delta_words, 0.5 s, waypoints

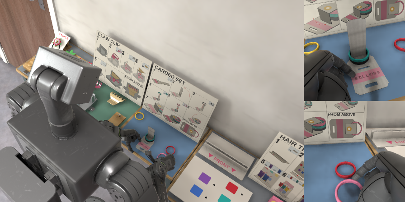R 137 1247 631, -22 82 53, 93 1 37, 26, tips 12 14 104, 13 67 106, 5 37 55, -8 34 49, -18 33 45. L 15 1258 695, 43 84 -34, -49 -10 -87, 39, tips 13 -4 104, 12 -74 106, 5 -37 62, -8 -34 55, -18 -33 50. Base. Camera 1275, 6 79 60, 100 -7 0

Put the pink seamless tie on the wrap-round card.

R left 33 up 81 away 81 tipaway 6 ccw 12 tipleft 7 close 15t501505500i501495499m500500502r500500501l500500501 L left 1 down 4 near 1 tipnear 1 tipleft 1 close 1t500500500i497503499m500500500r500500500l500500500 B500500500
